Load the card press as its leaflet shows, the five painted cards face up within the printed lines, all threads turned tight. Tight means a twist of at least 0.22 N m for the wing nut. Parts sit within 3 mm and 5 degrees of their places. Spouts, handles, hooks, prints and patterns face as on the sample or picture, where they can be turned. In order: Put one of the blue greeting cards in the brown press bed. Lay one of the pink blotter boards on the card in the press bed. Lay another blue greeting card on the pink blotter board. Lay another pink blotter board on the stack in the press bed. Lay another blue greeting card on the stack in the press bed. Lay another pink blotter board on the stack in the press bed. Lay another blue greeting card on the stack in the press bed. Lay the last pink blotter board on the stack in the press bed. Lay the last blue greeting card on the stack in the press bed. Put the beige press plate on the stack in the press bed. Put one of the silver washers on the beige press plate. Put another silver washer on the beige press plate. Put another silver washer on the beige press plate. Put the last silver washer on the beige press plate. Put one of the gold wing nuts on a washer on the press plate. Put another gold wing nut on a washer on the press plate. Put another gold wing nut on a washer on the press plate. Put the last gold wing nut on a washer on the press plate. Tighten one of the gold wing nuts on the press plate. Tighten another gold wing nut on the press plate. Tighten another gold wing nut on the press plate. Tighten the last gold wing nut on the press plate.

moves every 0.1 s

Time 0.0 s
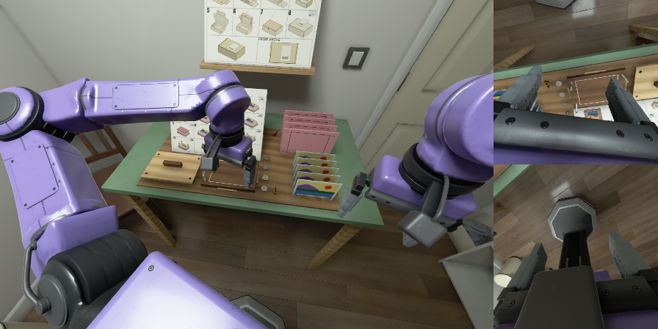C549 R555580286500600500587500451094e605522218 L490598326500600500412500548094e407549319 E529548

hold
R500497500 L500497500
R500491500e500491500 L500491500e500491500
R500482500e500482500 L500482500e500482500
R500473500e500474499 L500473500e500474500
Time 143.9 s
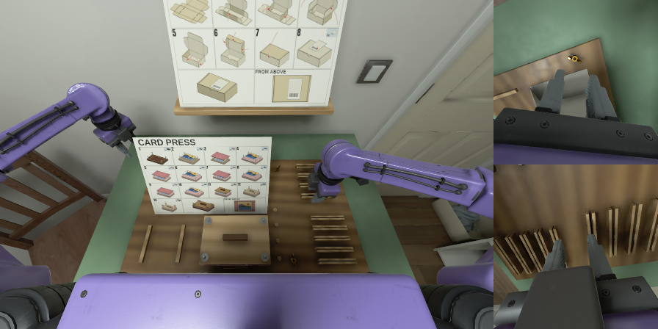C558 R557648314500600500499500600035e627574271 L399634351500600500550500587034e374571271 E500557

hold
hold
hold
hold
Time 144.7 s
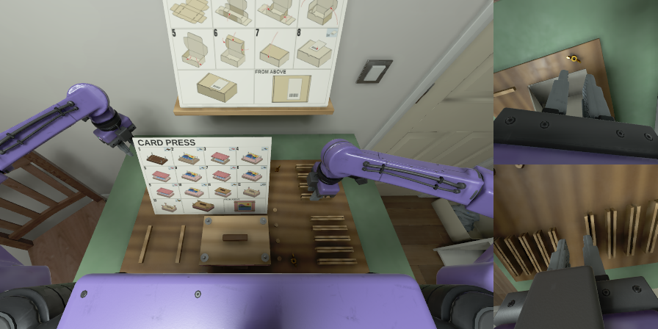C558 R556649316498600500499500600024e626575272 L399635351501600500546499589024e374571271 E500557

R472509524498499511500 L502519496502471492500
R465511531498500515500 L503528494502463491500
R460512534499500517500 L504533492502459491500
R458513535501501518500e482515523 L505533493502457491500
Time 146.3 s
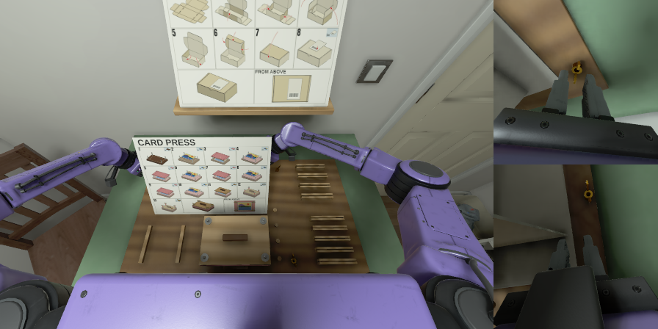C558 R503662358438578500499498600024e593597299 L404667349520595524423500564024e371578263 E500557

R461506525498499511500
R466508517499499508500
R471509510499500505500
R478508504
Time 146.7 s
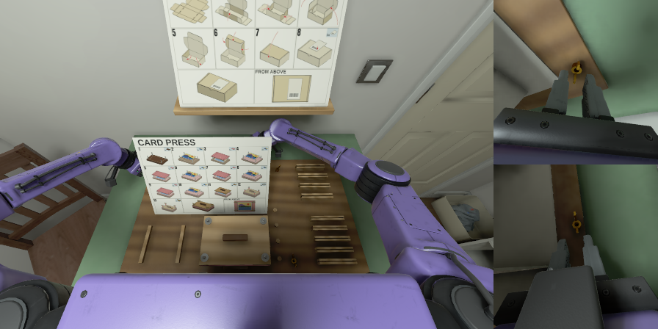C558 R491664365430571498497500600024e579602303 L404667349520595524423500564024e371578263 E500557

R485505502
R492503500
hold
hold
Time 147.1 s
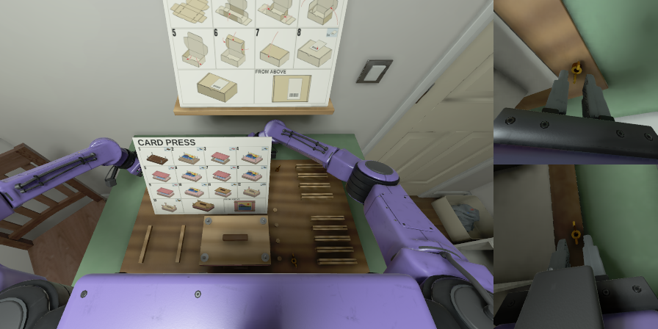C558 R487666365429571498498501600024e576602303 L404667349520595524423500564024e371578263 E500557

R500500500
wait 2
R496503500
R491507500
R487511499e485508498
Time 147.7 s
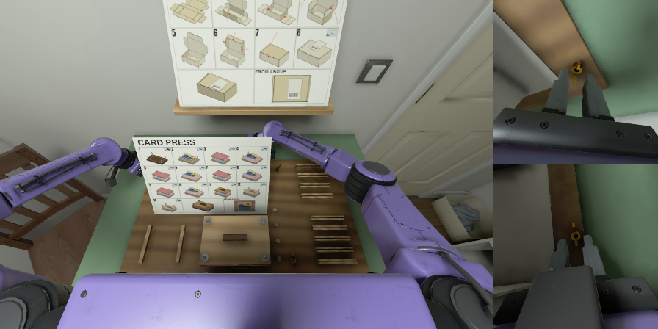C558 R485667365429571498498501600024e574603303 L404667349520595524423500564024e370578263 E500557

R486512499
R490510499501500500500
R493508500501500500476
hold
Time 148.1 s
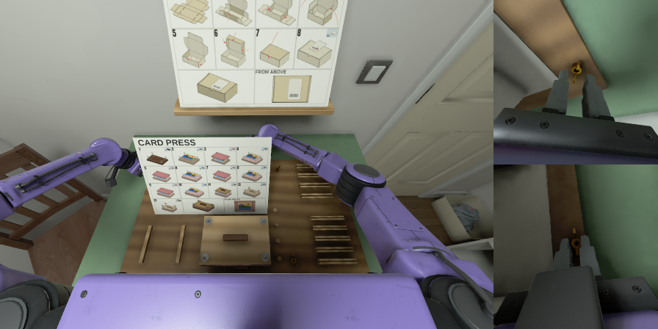C558 R482671365429571498498500600003e570605303 L404667349520595524423500564024e371578263 E500557

R498502500500500500500
R500501500
hold
R500498500
R502494500
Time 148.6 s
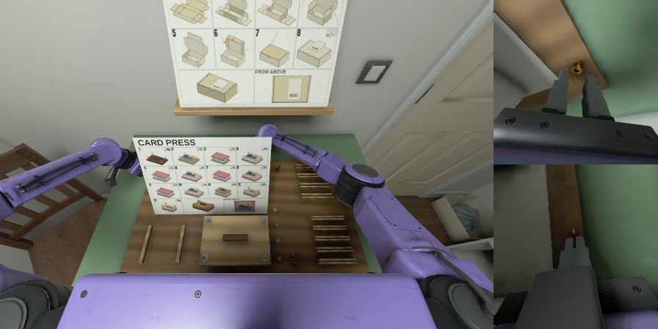C558 R482670365429571498498500600002e569605303 L404667349520595524423500564024e371578263 E500557

R506488500
R511484500
R514485499
R515488499
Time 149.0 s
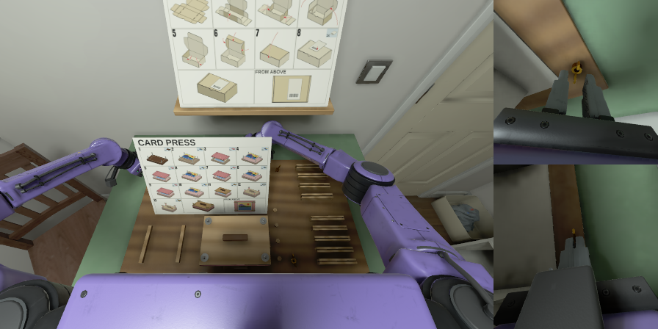C558 R485666365429571498498500600002e574603303 L404667349520595524423500564024e371578263 E500557

R511493500
hold
R502499500
hold
hold
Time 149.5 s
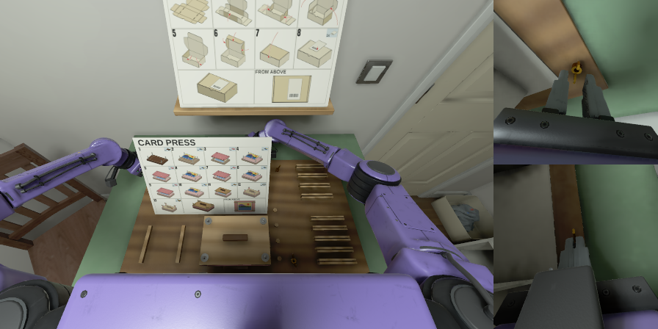C558 R487665365429571498498500600002e577602303 L404667349520595524423500564024e371578263 E500557

hold
R506499495501497500500
R513498490501494500500
R527497483501488499500e522501493
R540495479501483499500
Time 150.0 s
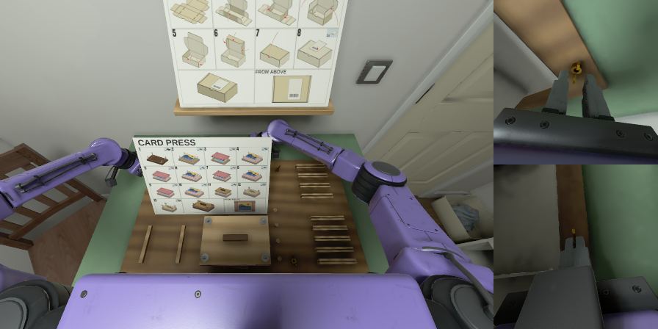C558 R491664362430571495492499600002e580602302 L404667349520595524423500564024e371578263 E500557

R552495477501478499500
R558494476501474499500
R559494472499472499500
R557492466498471499500e523494492
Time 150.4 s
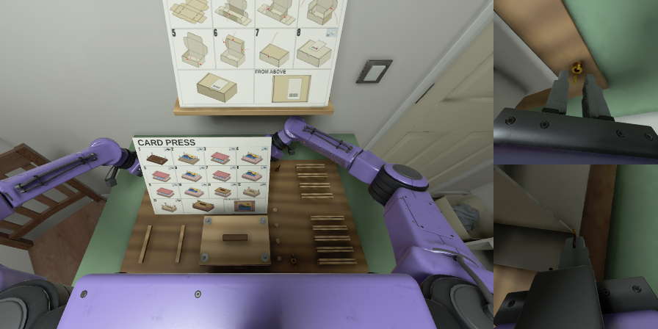C558 R508662354434572478466498594002e590601299 L404667349520595524423500564024e370578263 E500557

R551491457497470498500e523494491
R543489448496471498500e525493489
R535487442495472498500e526491488
R527486438495474498500e526491487
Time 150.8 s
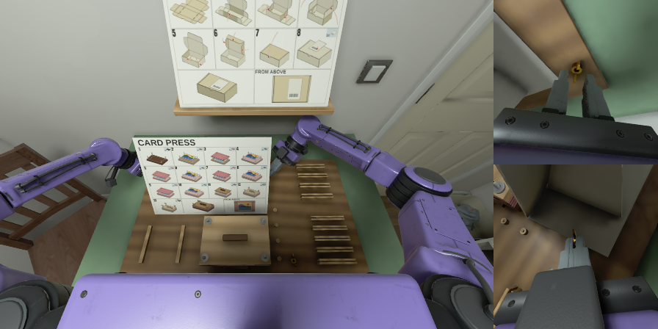C558 R523659339447572456438502578002e598598296 L404667349520595524423500564024e370578263 E500557

R520486435495476498500e524491487
R515485434495477498500e522491487
R511485434495478498500e519492488
R508485434495479499500e515493490
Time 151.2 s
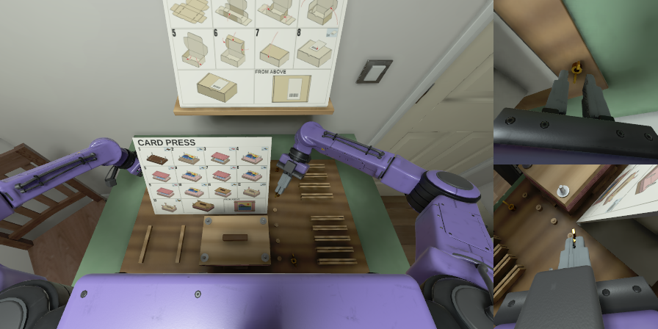C558 R529654318462571441420507559002e606595291 L404667349520595524423500564024e371578263 E500557

R504485435495479499500e512494492
R502485435496478499500e508494495
R497485436496476500500e502496500
R493486436497474501500e495499505
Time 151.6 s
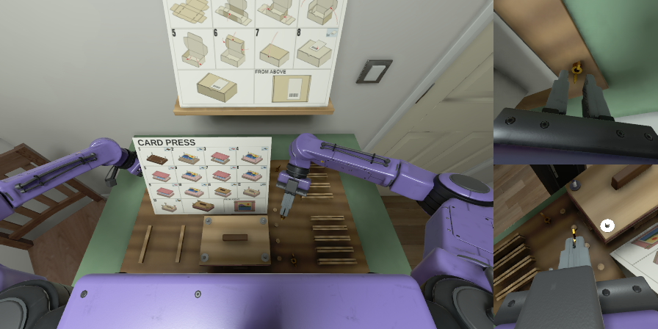C558 R530650296479568430408510538002e610593289 L404667349520595524423500564024e370578263 E500557

R485489440499471502500e483504513
R478493444500468504500e473509519
R470498452502468505500
R466504460503470507500
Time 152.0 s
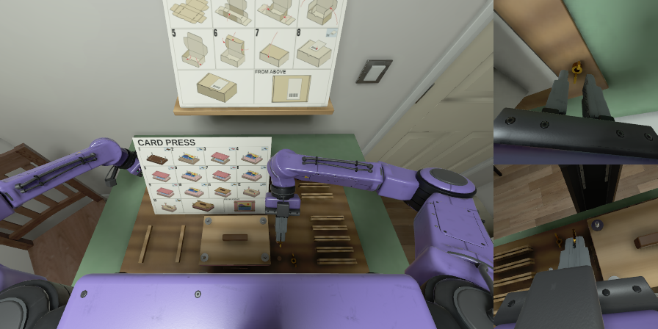C558 R524647277502568427400506504002e602596294 L404667349520595524423500564024e370578263 E500557

R468510471503476507500
R476514481503483505500
R486513490
R494511495501496502500
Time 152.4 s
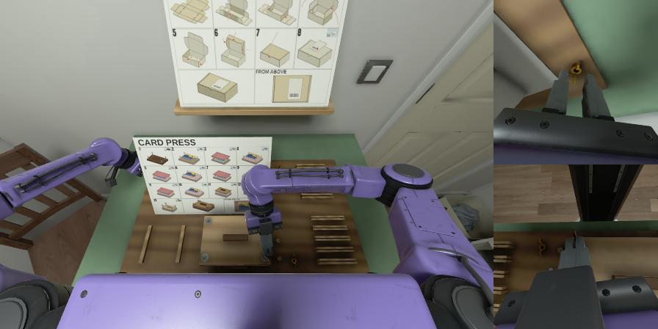C558 R515651269514571431402501481002e590600299 L404667349520595524423500564024e371578263 E500557

hold
hold
hold
hold
hold
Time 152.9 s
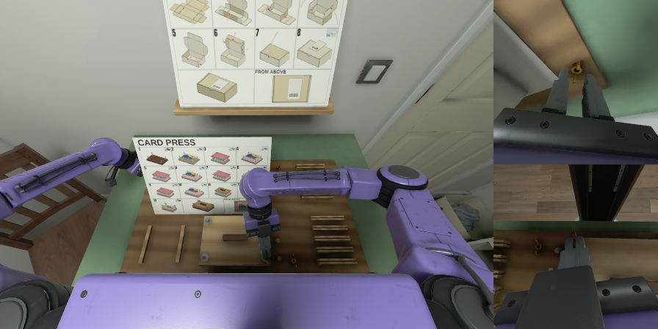C558 R514652269514571431402500480002e589601299 L404667349520595524423500564024e371578263 E500557

R500501501498501499500
R500502501496501499500
R500504501
R500505501e497506498
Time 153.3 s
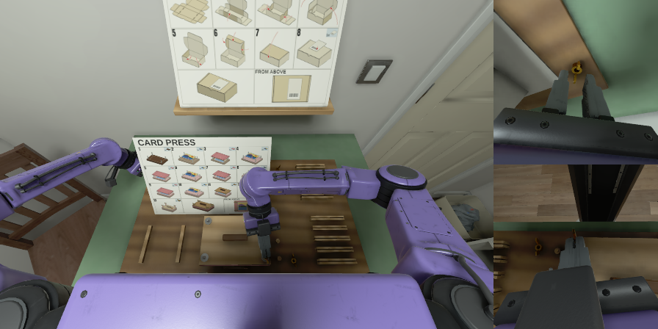C558 R514653269514569429402500481002e589602299 L404667349520595524423500564024e371578263 E500557

R500507500e498507497
R500507500e499507497
R500507500
R500505500
